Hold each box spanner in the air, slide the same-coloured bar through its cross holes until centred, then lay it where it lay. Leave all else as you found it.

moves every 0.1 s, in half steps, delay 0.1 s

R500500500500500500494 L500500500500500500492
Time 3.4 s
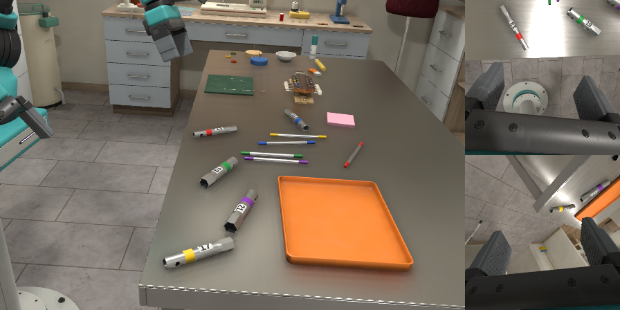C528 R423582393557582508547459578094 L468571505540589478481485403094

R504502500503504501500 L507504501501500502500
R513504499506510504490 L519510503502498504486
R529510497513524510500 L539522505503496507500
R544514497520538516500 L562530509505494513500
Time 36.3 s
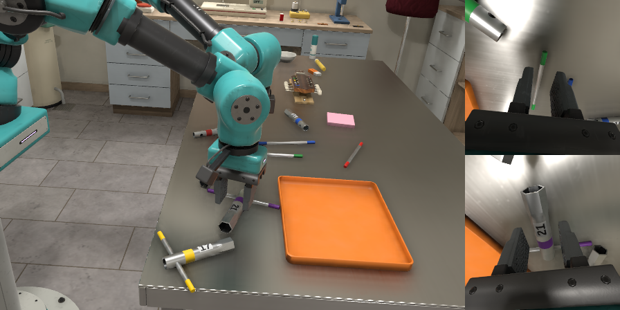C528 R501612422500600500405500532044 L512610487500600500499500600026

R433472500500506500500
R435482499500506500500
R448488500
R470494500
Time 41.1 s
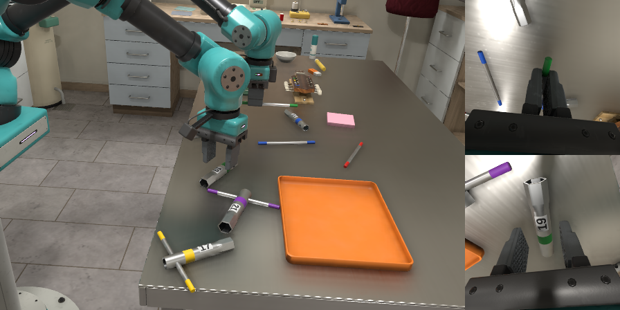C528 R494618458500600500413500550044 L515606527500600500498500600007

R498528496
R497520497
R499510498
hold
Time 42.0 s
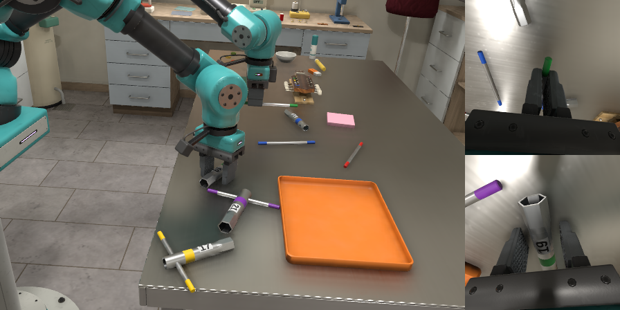C528 R494623457500600500414500551043 L515606527500600500498500600007

R500500500500500500467
hold
hold
hold
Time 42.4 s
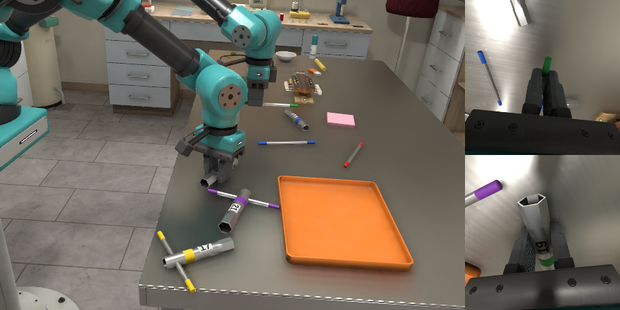C528 R494624457500600500414500551023 L515606527500600500498500600007

hold
R500488500 L486494497496504500500
R500474500 L470488495489508500500
R500452504 L446478490483514501500
R498434510504500498500 L423474487476520504500
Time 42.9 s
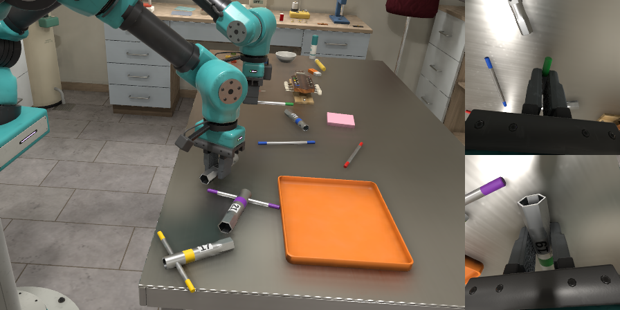C528 R494618457500600500414500551023 L509604526499600493504507600007

R491426530510500494500 L409466484471524503500
R488436553517500489500 L403466482469526504500
R483442574524500485500 L400462483470528506500
R482448586530500483500 L400462483469528509500
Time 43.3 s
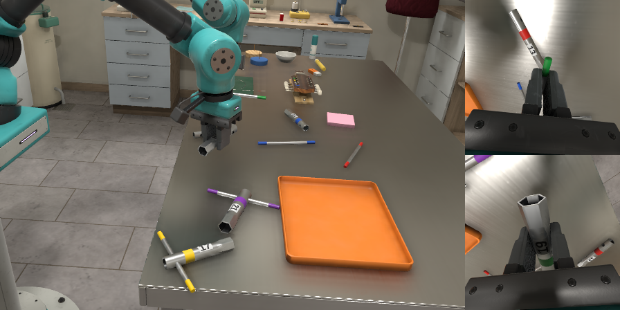C528 R491604468508599512414500551023 L488596523493596472523528593007

R480450587532500482500 L400462483470526511500
R479454580530500483500 L402464483470526512500
R485464563523500488500 L405464481473526513500
R491476541514500492500 L419466482475524513500
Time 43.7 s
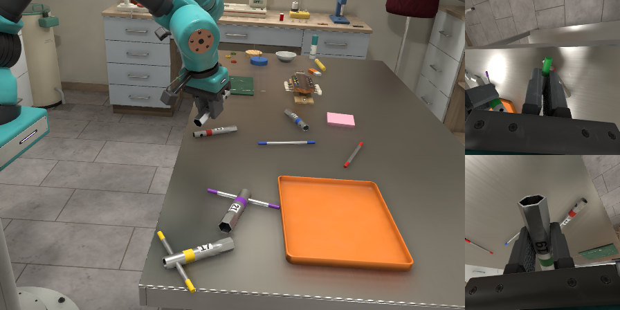C528 R487594485519593532414500551023 L466588519479587455537549579007

R497490519507498497500 L454476478482518510500
L488484477488512507500
L509494481
L514498488498502501500
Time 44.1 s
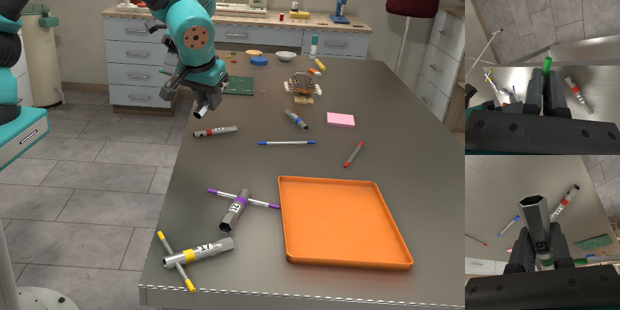C528 R487593487520592535414500551023 L461585515470581450541558570007

hold
hold
hold
R490500502
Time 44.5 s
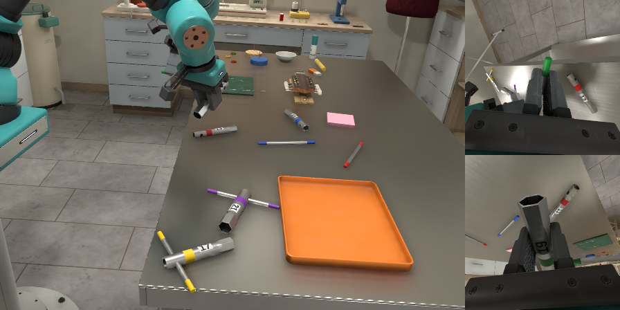C528 R487593487520592535414500551023 L462585514470581450541559570007

R483500505
R485498506
R492500506
R494500502
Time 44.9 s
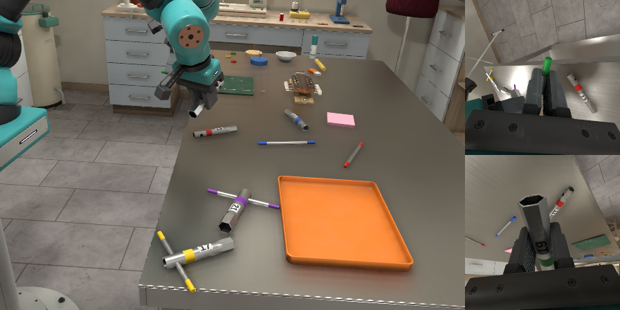C528 R484593488520592535414500551023 L462585514470581450541559570007

R497500499
R500500500
R502498504
R500500504
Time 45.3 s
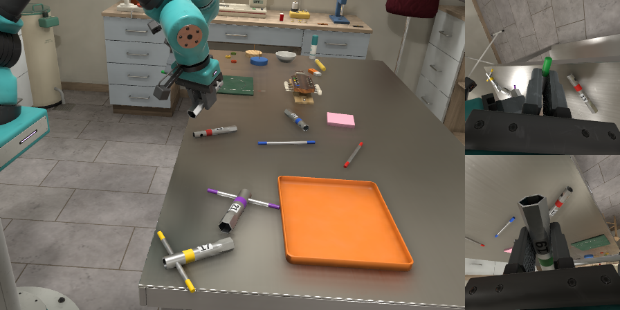C528 R484593489520592535414500551023 L462585514470581450541559570007

R498502501
R497500499
R497494497
R496496500
